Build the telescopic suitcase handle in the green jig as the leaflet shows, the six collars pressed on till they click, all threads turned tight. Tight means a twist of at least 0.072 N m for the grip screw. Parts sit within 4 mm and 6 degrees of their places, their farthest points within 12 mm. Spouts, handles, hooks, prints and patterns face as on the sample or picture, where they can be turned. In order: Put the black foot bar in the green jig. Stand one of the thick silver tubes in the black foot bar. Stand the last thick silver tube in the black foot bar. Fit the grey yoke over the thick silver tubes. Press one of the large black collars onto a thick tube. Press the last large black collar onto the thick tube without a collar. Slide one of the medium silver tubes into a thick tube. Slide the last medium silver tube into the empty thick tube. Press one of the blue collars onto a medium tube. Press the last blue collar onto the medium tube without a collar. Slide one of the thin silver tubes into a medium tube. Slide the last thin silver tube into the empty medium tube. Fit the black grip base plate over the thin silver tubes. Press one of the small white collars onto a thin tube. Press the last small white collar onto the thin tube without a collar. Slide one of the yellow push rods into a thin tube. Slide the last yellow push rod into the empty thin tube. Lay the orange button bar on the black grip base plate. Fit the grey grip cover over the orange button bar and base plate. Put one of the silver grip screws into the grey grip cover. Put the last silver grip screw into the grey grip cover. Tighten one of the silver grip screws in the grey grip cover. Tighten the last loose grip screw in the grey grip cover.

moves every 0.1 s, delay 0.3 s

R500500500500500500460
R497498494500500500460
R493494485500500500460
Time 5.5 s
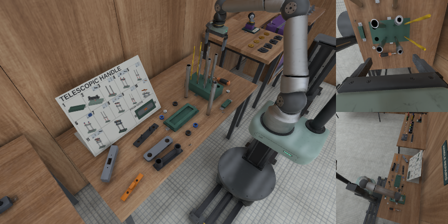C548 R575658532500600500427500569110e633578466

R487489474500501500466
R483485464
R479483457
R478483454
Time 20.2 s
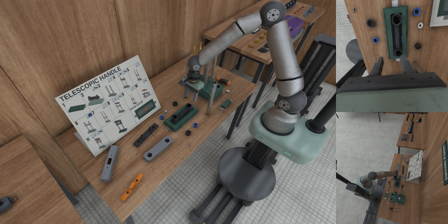C548 R538694458499600500428500569046e607580456

R532461505
R535464505
R536468506
R534472505
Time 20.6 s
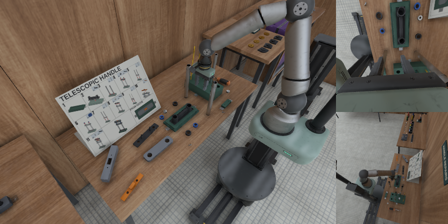C548 R550675460499600500428500569046e623570445

R525486504
R516500503
R507504503
hold
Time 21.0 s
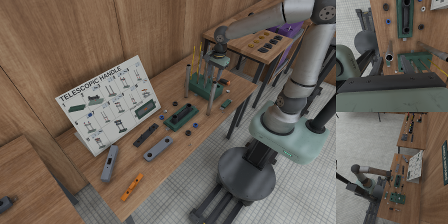C548 R566662462499600500428500569046e636563421

hold
R500500500
hold
hold
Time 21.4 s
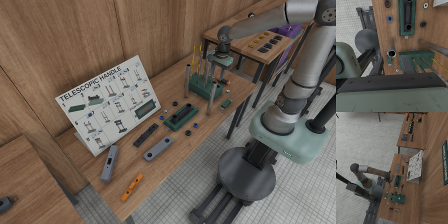C548 R568663463500600500428500569046e636562420

R500508500
R500516499
R500519499
R500518500
R500517500
R500515500
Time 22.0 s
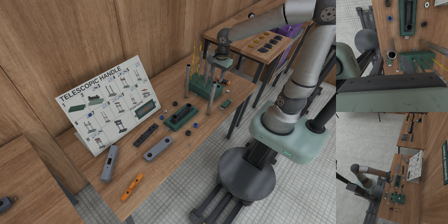C548 R568667463500600500428500569046e635563423

R500513500
R500512500
R500507499
hold
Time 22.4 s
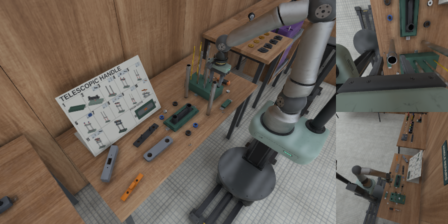C548 R568674462500600500428500569046e634564429

R500500500
hold
R500500500500500500460
R500500500500500500460
R500500500500500500472
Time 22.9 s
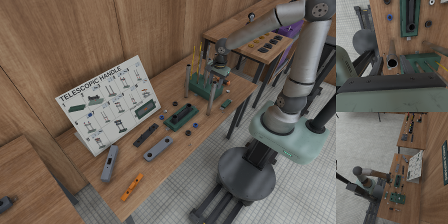C548 R568677462500600500428500569046e633564432

hold
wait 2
R499489501
R496478501
R483472503e501500500
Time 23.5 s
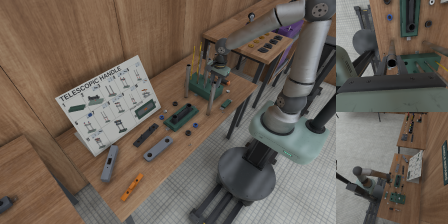C548 R568677462500600500428500569024e633564432

R468471505
R460470507
R456471506
R455477508
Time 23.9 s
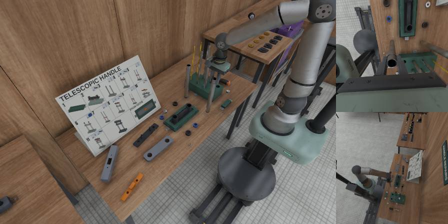C548 R564670463500600500428500569024e634564429

R457485508
R469499505
R483510502
R493509501
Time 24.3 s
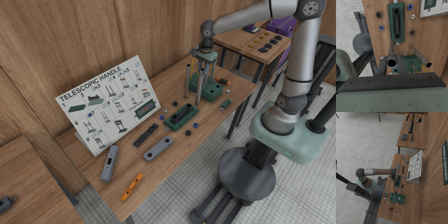C548 R546657466500600500428500569024e627568441

hold
R500500500
hold
hold
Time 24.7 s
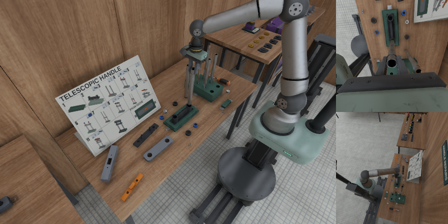C548 R537659467500600500428500569024e621572448

R500504500
R500507500e500503506
R500508500
R501506500
R500505499
